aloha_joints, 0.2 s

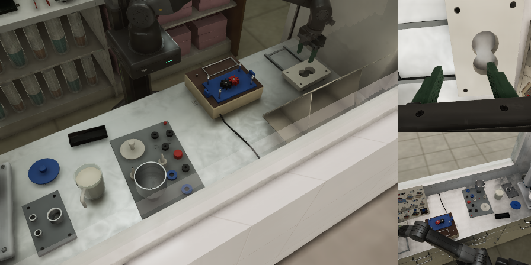R joints -55 65 38 0 77 -37, 525 542 102, 0 0 -100, 100 3 0, 61. Torso joints 491. Base. Camera 1283 -503 1099, -50 34 -80, 52 85 3
[-0.952, 1.136, 0.664, 0.001, 1.338, -0.654, 0.55, 0.491, 0.000, 0.000, 0.000]

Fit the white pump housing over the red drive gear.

[-0.951, 1.156, 0.679, 0.001, 1.303, -0.654, 0.55, 0.491, 0.000, 0.000, 0.000]
